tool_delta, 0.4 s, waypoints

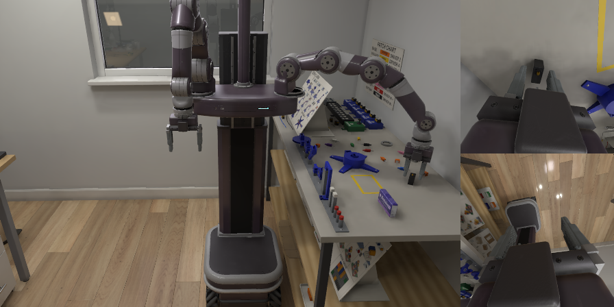R -166 534 1204, 0 100 0, -100 0 -2, 94. L 723 686 1271, -1 100 1, -84 -1 54, 44. Base. Camera 725, 0 42 91, 100 1 0

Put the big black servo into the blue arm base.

R500500500500500500500 L500500500500500500460 B500500500
